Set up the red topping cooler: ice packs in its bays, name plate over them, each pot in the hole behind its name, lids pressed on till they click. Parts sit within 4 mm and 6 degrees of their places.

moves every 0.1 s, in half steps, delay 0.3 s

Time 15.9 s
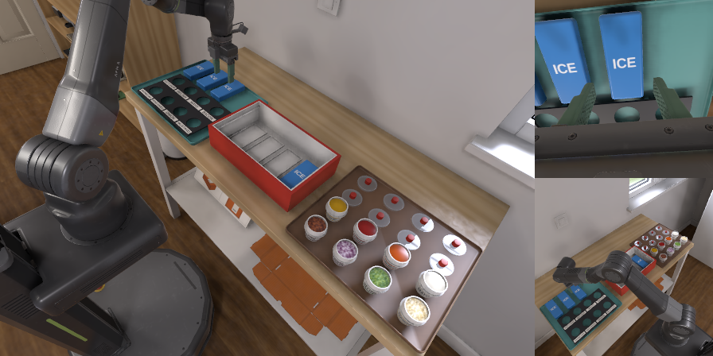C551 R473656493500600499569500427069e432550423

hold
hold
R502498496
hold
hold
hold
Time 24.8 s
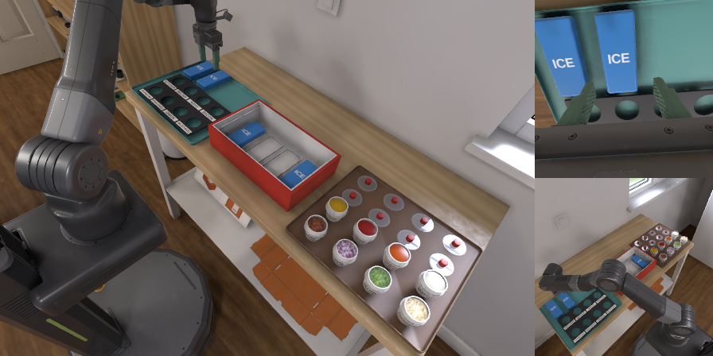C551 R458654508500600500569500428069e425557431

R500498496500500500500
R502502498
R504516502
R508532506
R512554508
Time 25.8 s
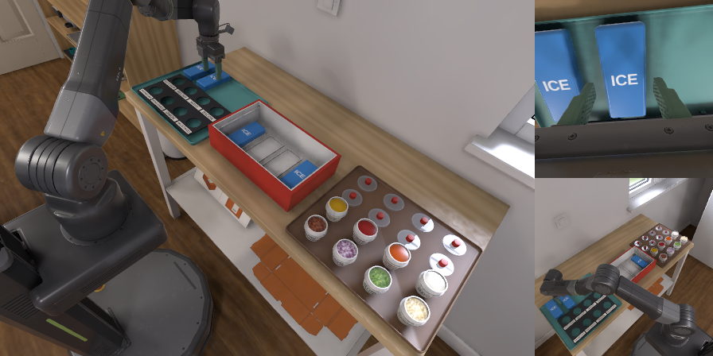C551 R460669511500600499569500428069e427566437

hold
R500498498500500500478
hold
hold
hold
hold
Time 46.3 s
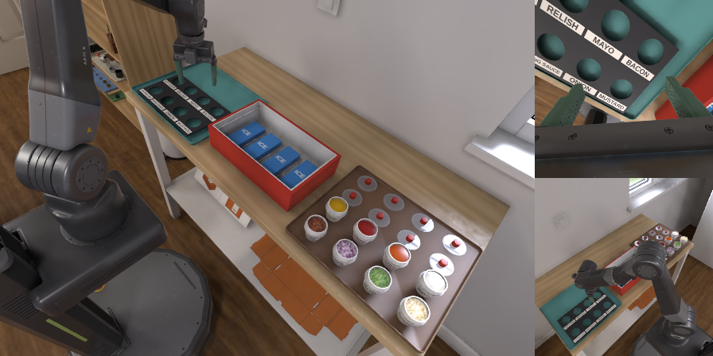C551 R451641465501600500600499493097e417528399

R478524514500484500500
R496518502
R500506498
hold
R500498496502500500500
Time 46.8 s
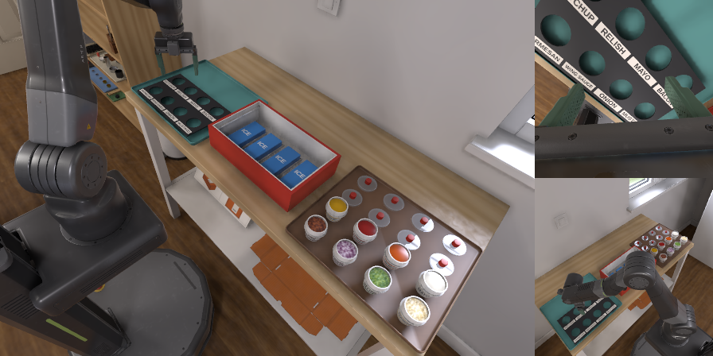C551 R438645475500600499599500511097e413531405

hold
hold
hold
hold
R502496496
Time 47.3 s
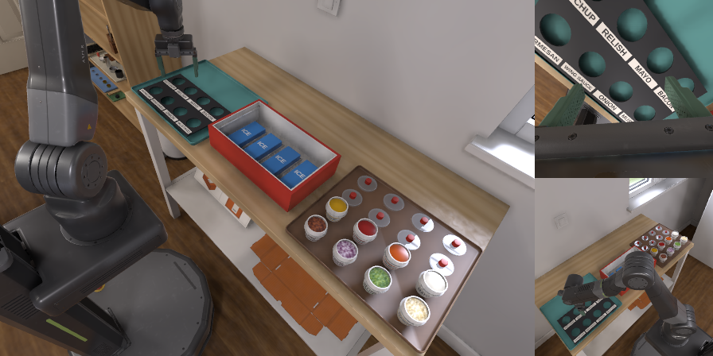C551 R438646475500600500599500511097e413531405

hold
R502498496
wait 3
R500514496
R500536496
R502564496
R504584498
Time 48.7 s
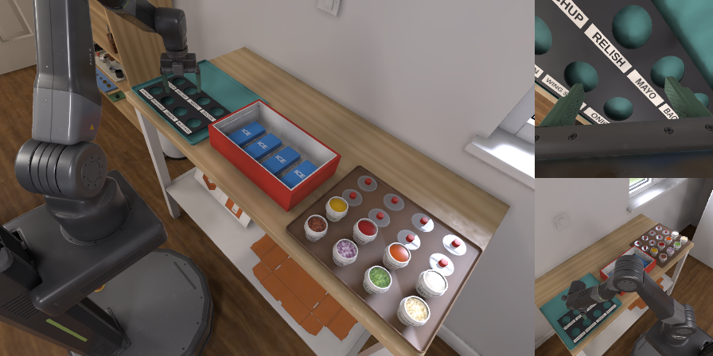C551 R439666475500600500599500511097e415540417

hold
hold
R500498498500500500469
hold
R500500498
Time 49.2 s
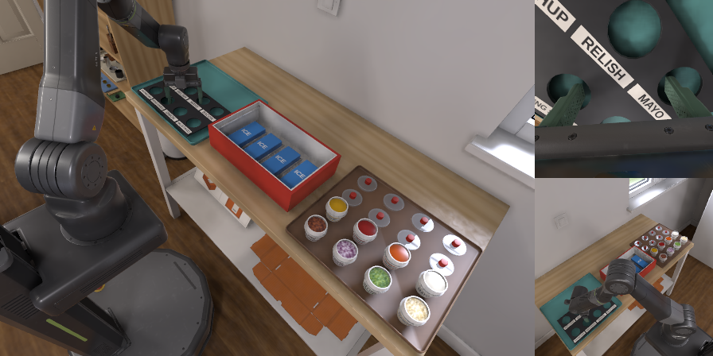C551 R439673474500600500599500511097e415543420

hold
hold
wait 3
R500480498
R500456498
R502426496
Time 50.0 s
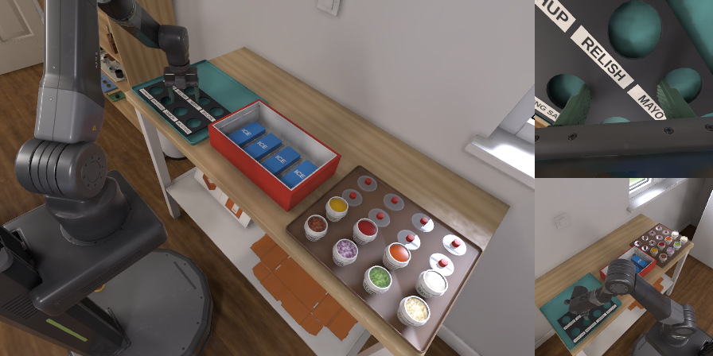C551 R439673475500600500599500512075e415543420

R510406490
R534414472500500498500
R559436451
R575458437500500498500
R581472433
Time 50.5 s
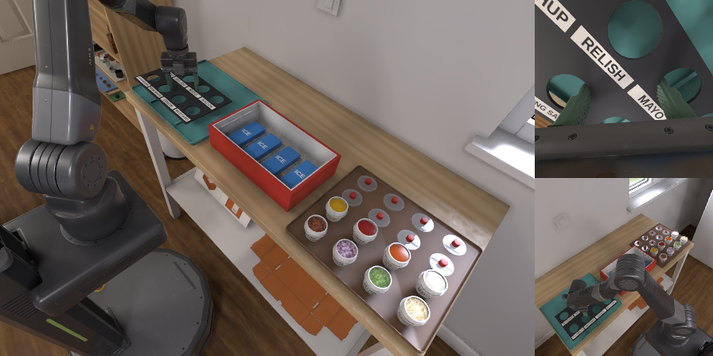C551 R442655472501600500599499512075e416534409

R581482433
R581488433500500498500
R583488431
R583488429500500498500
R583486431
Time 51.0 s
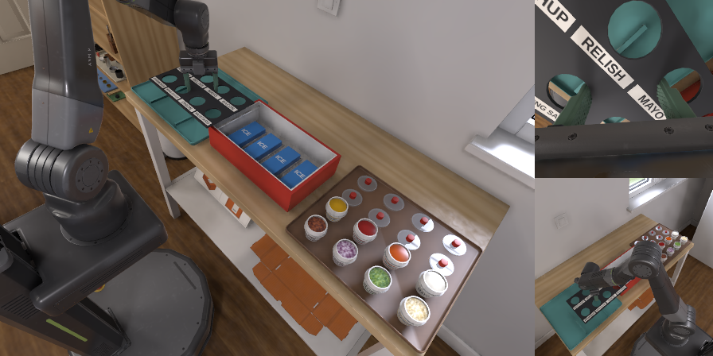C551 R463649455502600501599498512075e424528397

R581488431500500498500
R581488433
R581488433500500498500
R583488433
R583488431500502496500
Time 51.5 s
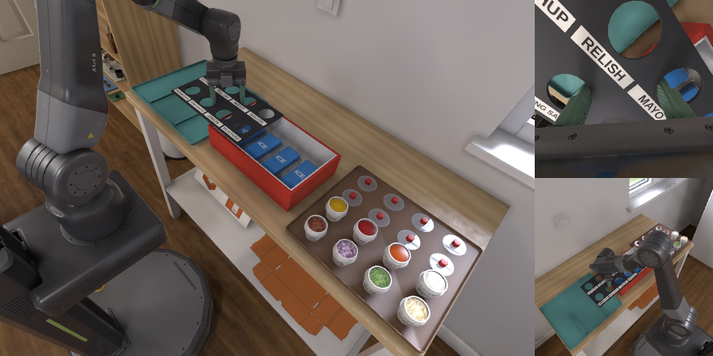C551 R485646437503600501599497512075e434526389

R581488431
R581490433
R581498435500500498500
R577506439
R552518457
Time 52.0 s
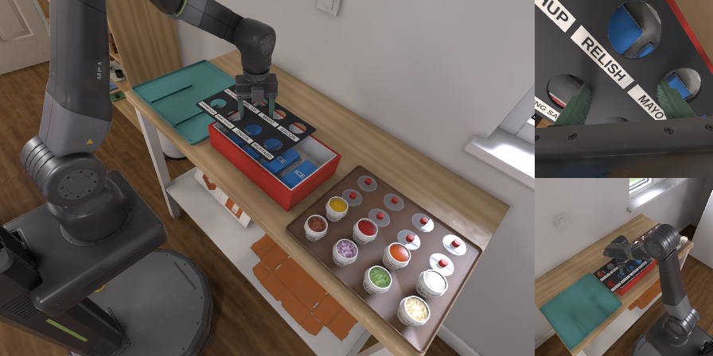C551 R508644419505600502599495512075e443527382

R524526480500500498500
R506518494
R500504498
hold
hold
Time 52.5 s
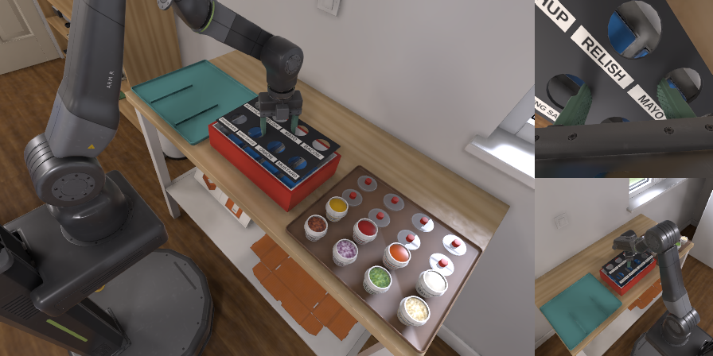C551 R520649410506600502599494512075e452530381

hold
hold
R494498502
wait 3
R500508500
R498520500
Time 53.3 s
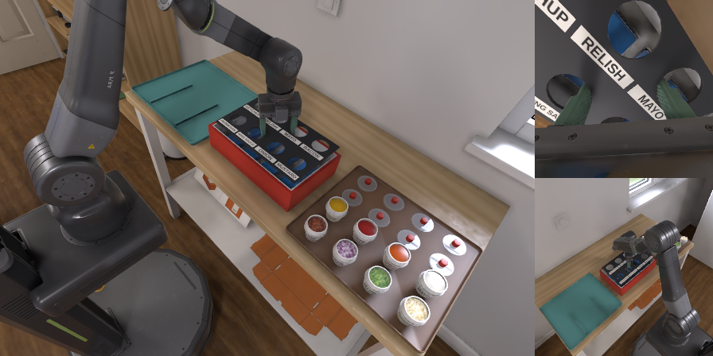C551 R520649411506600502599494512075e452530381

R494520498498500500500
R490510498
R488506500
R488506500
R494510498500500502500
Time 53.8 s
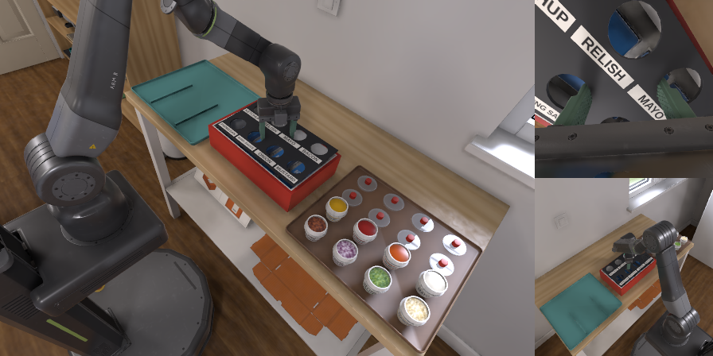C551 R519653411506600501599494512075e453531383

R496512500500500506500
R498514500498500508500
R500512500496500508500
R500506500
R498500498500500502500
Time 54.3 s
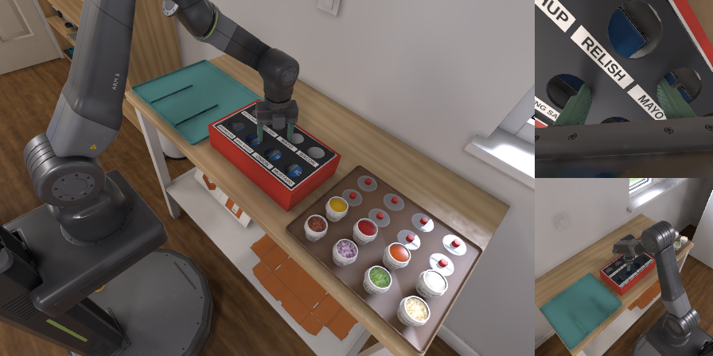C551 R518657410502600501599498512075e456533384

hold
hold
R498500500500500500511
hold
hold
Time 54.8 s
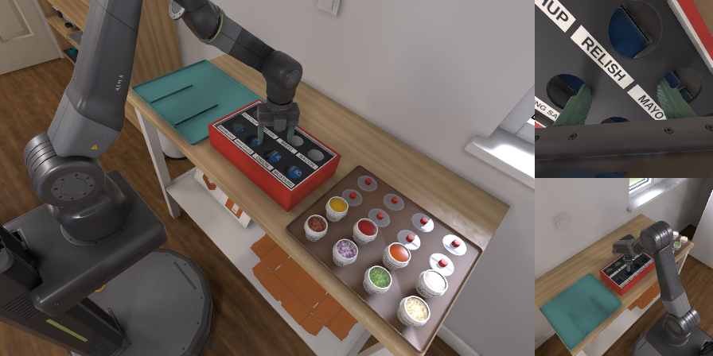C551 R518658411500600500599500512075e457534385

hold
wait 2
R498496498
R498484498
R498472498500502500500
R500468498500514500500
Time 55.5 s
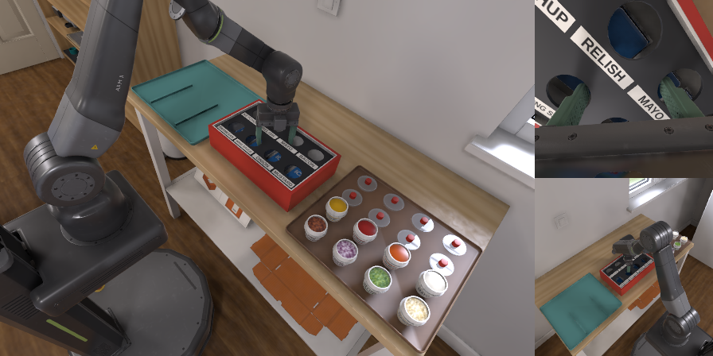C551 R518658411500600500599500512086e457534385

R500472496500526500500
R498474492500534500500
R498474488500536500500
R500472482500536500500
R500472478500536500500
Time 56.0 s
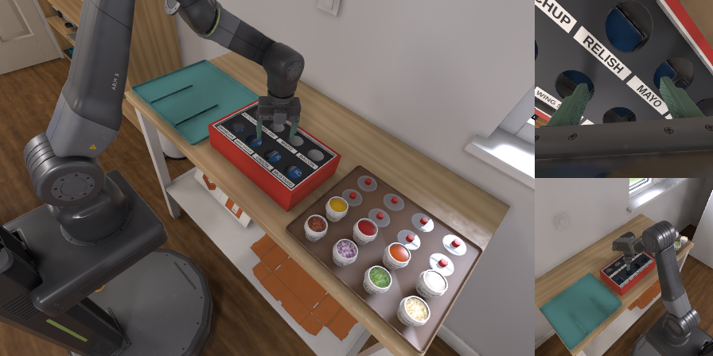C551 R518651410500600500600500499086e454531382

R498474476500536500500
R498476474500536500500
R498480476500536500500
R498486478500536500482
R498494484500536500500
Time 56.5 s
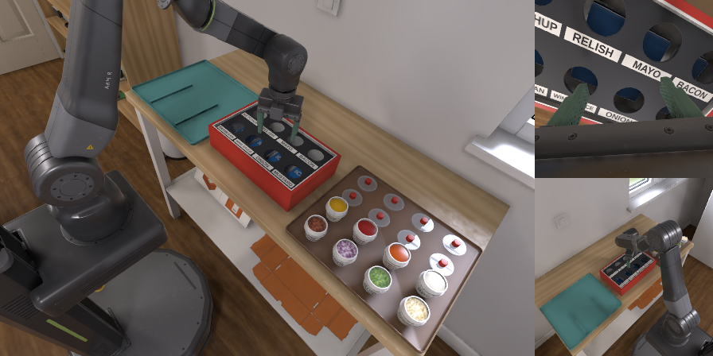C551 R518644405500600500594500466086e451528377

R500502488500536500500
R500508492500534500500
R498510494500530500500
R498506498500518500500
R498502498
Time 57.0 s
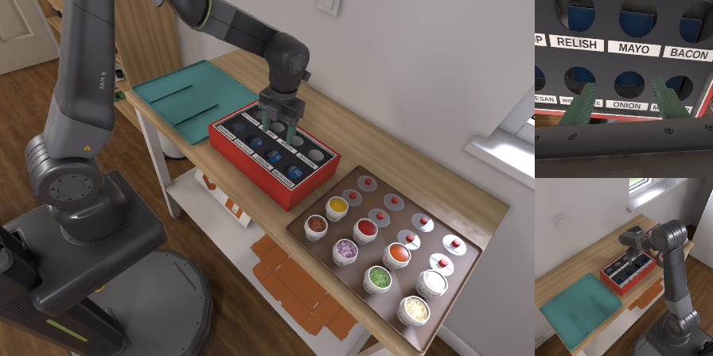C551 R518643400500600500577500436068e450527375

hold
hold
R498498500
B500494500
B500484500
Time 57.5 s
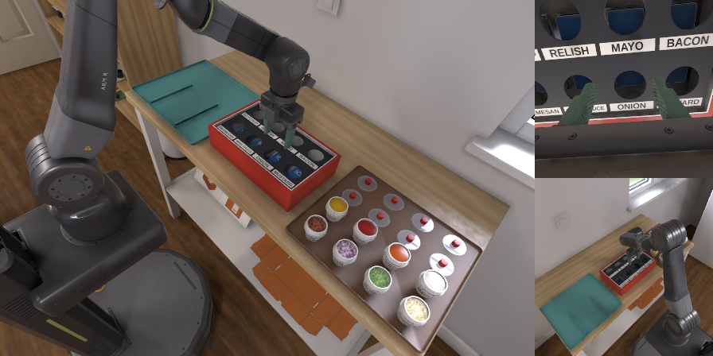C551 R518644400499600500570500428068e451527375

B500472500
B500462499
B500453499
B500445500
B500439500
B500435499
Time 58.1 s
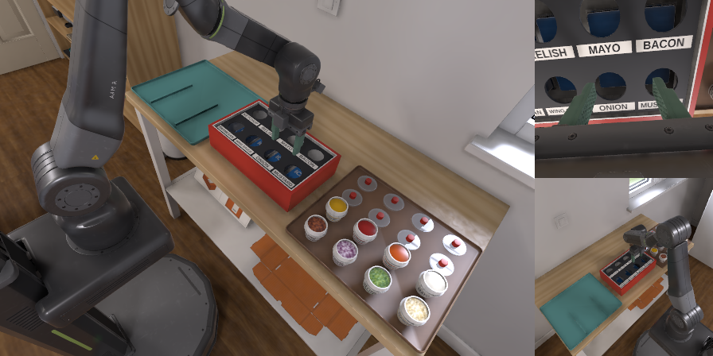C551 R527644390500600500570500428068e462527364

B499433499
B499433499
B500436499
B500440500
B500445500
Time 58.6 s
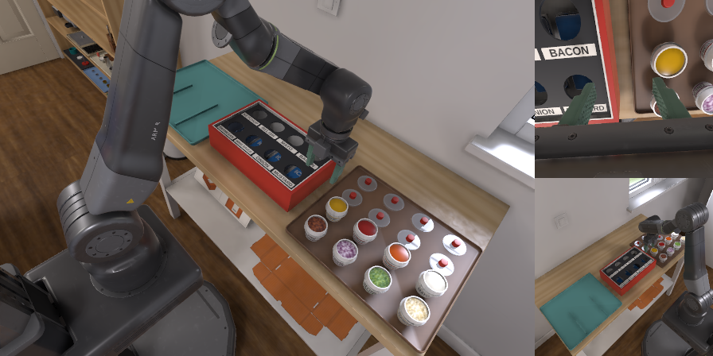C551 R551644365499600500569500428068e486527338

B500452500
B500462499
B500473499
B500484500
hold
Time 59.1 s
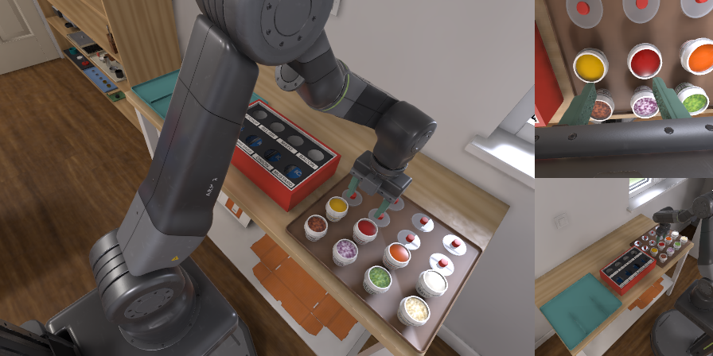C551 R572644343499600500569501428068e505527318

hold
hold
hold
hold
hold
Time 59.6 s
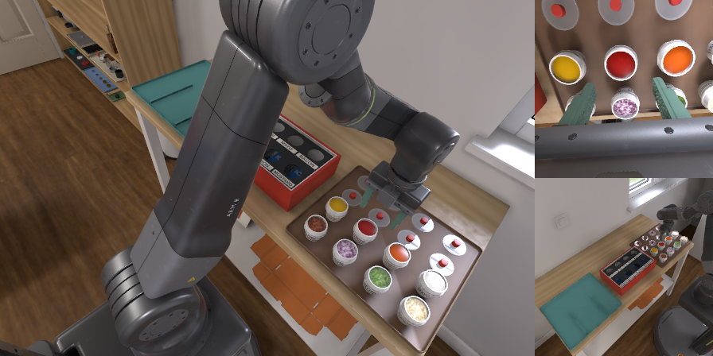C551 R575644340500600500569500428068e508527315

hold
R498518502
R498542504
R498570506
R498584506500500498500
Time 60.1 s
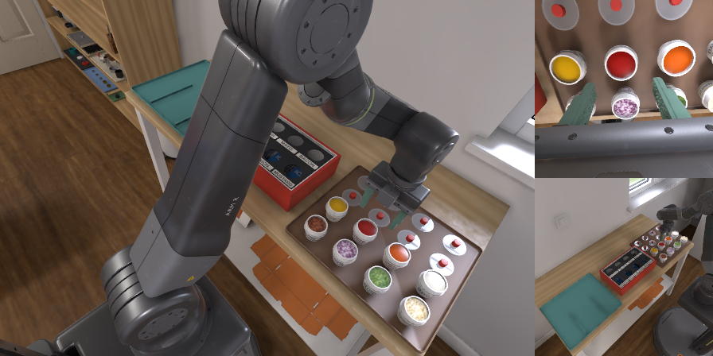C551 R575646340500600500569500428068e508528316

R498570504
R498542500
R496516498
R498504498
hold
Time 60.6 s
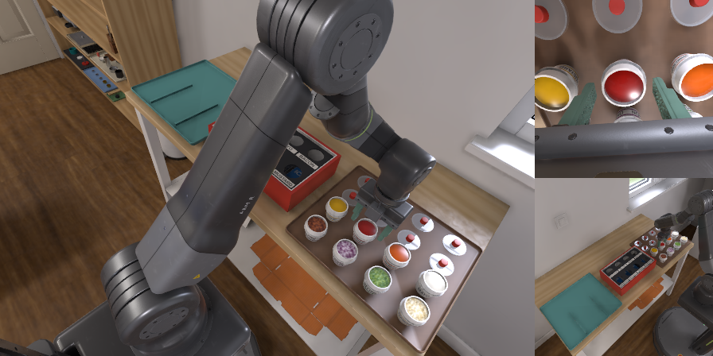C551 R576663341500600500569500428068e517535322

R498498500500500500478
R498498500
hold
hold
hold
hold
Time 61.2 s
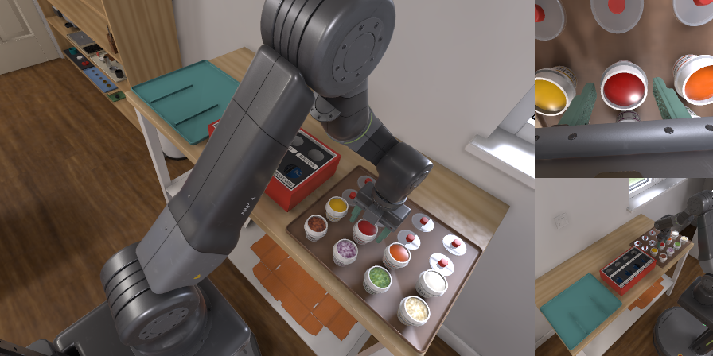C551 R575664341500600500569500428062e517535323

hold
R498500498500500500490
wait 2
R498480498
R498456500
R496424504
R488408512
R470416538
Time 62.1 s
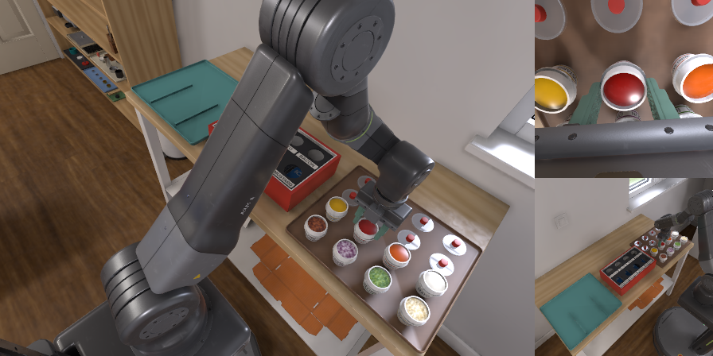C551 R576660341500600500569500428052e515533321

R453440567
R443464583
R439478587
R437486589
R437488589
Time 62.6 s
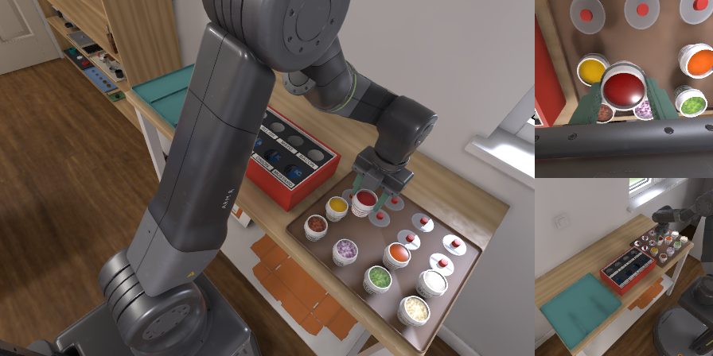C551 R567642354500600499569499428052e502526320

R437488589
R437490589
R437490589
R437490589
R437488587
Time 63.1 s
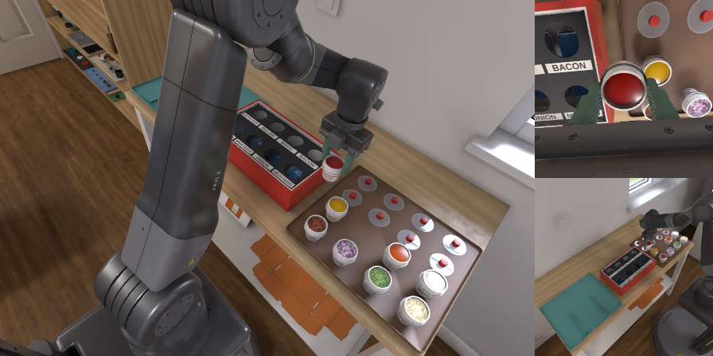C551 R550639378500600499569499428052e493527328

R437488587
R437490589
R439490589
R439490589
R437490587
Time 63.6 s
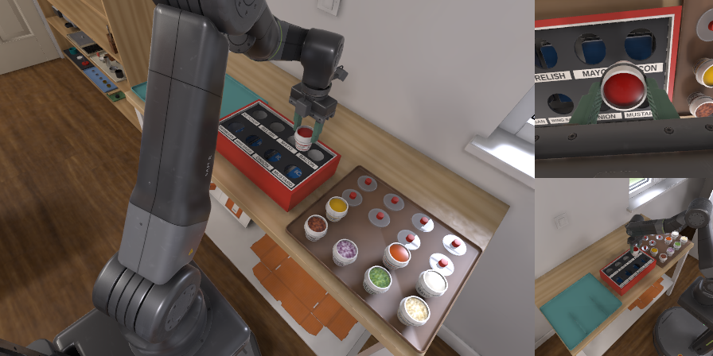C551 R533636402500600499569499428052e486530338

R437490587
R439490587
R439498587
R443506581
R461520554
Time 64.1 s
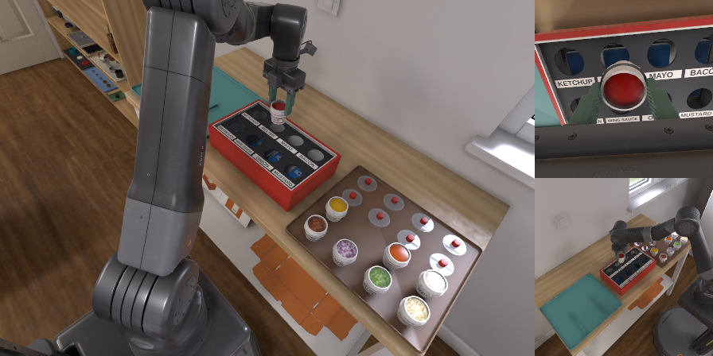C551 R517634427500600499569499428052e480536351

R482528524
R496518506
hold
R500498498
hold
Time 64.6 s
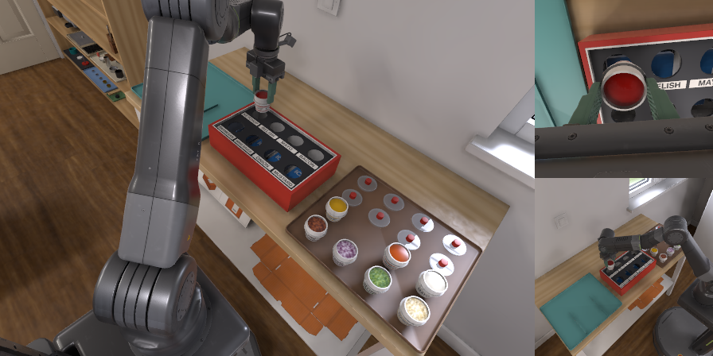C551 R508639440500600499569500428052e477544360

hold
hold
R500496494
R502496494
hold
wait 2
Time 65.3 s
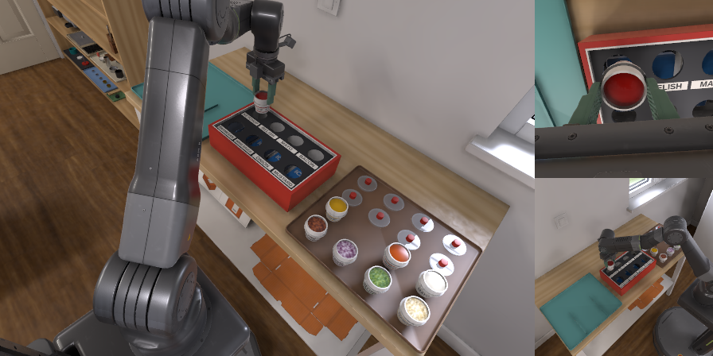C551 R508639439500600500569500428052e477543360

R500516494
R500536492
R502552492
R502556494
R500550494
R500556494500500502510
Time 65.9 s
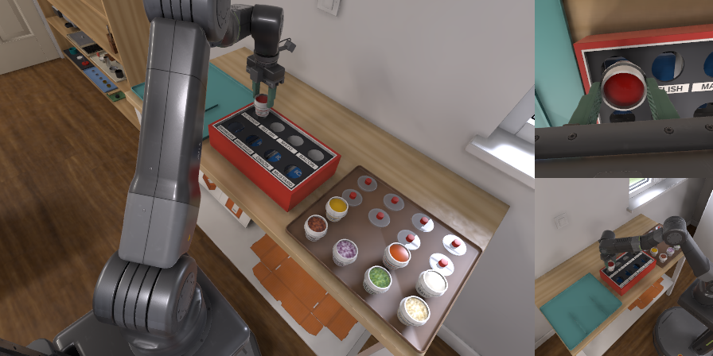C551 R508644439500600500569500428052e477545362

R500560494498500504507
R500560494498500504500
R504504504500500500500
hold
R502504504502500502491
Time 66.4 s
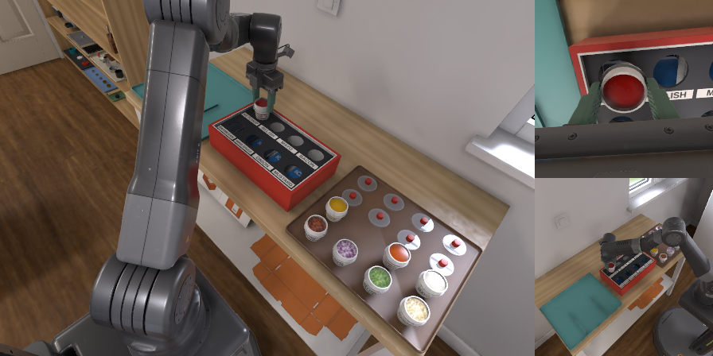C551 R508646439502600501569499428052e477546363

R498502496502500502500
hold
R498500498502500500490
hold
R500498498
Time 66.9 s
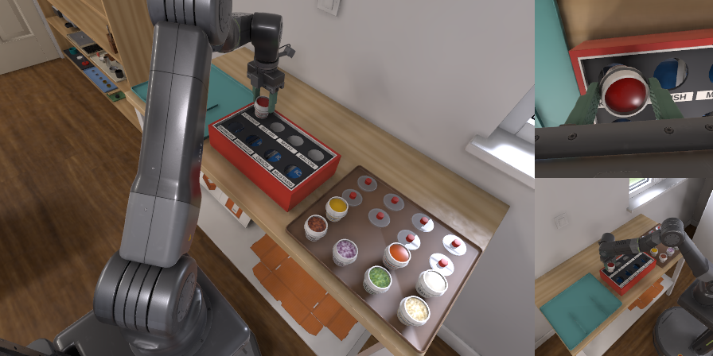C551 R509646440502600500569499428057e477546362

R498496496
R496494498
R494494498
R492494498
R494496498
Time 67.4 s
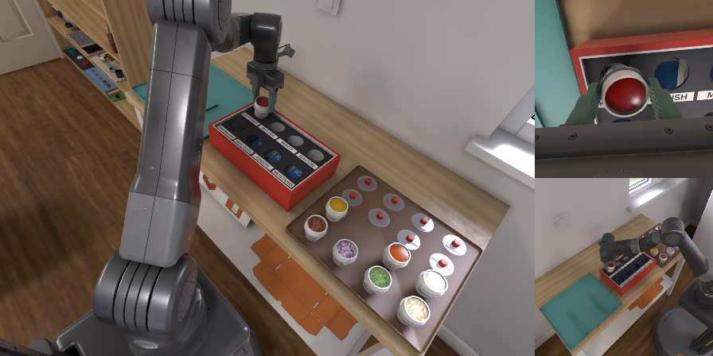C551 R508646440502600500569499428057e477546362

hold
hold
R500508498
R498518500
R498526500
R498524500
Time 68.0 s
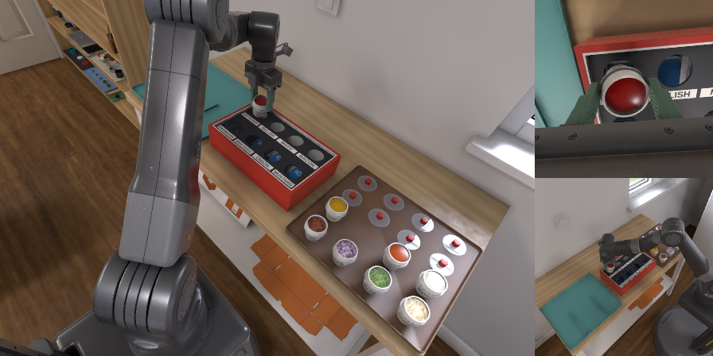C551 R507646440502600501569499428057e476546362

R498520500
R498514500
R498512500
R498510500500500500510
R498506498500500500505
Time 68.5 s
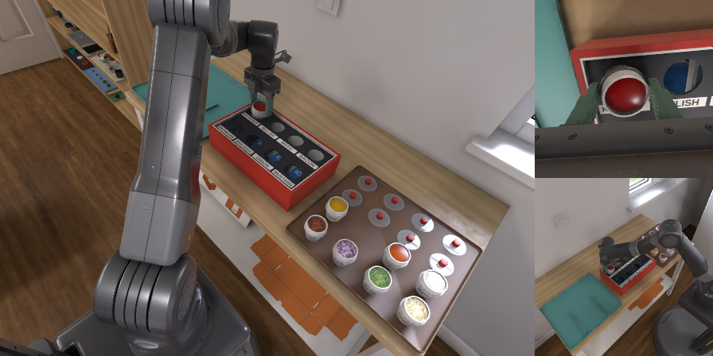C551 R507652441502600500569499428057e477548365

hold
hold
hold
hold
hold
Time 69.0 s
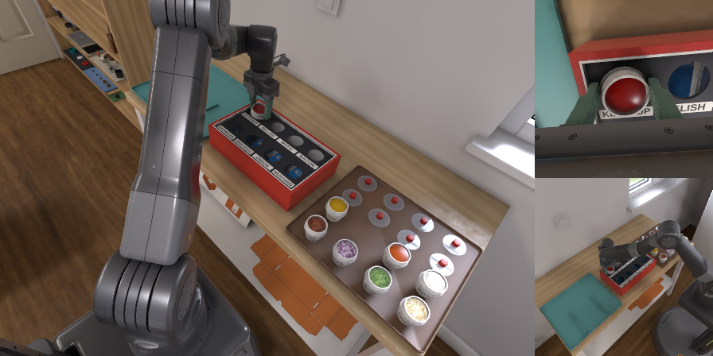C551 R506654441502600500569499428063e476549366

hold
R500478498
R502454496
R506426484
R514416468500500502506
R529432440
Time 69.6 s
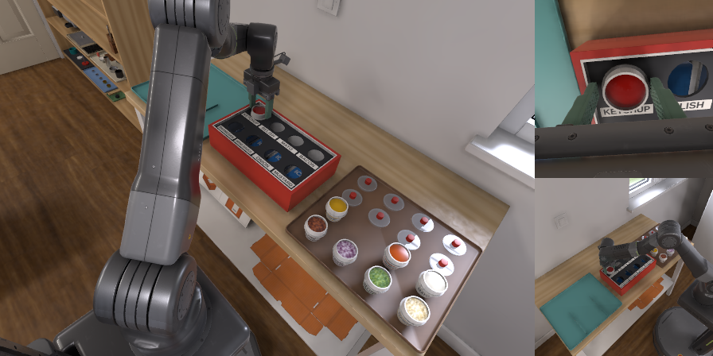C551 R507650441502600500569499428062e476547364

R545464413
R551488401
R551500399
R549504397
R549504397
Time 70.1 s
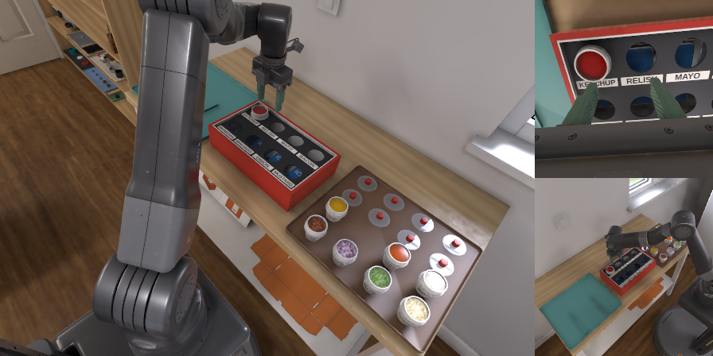C551 R515637424501600501569500428068e479535349

R551506397
R551506397
R551506399
R551504399
R551506399
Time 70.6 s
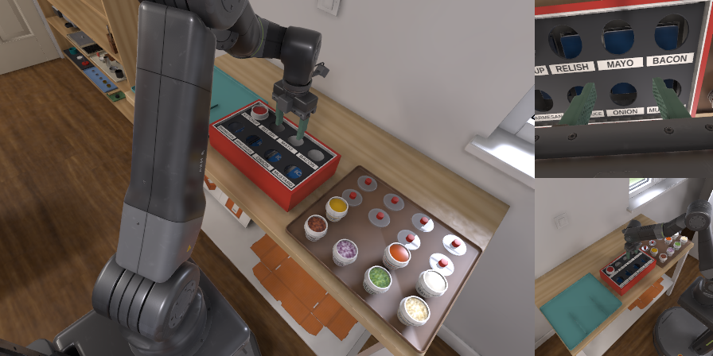C551 R529639397501600501569500428068e484527335

R549506399
R549506399
R551506399
R551506399
R549506399
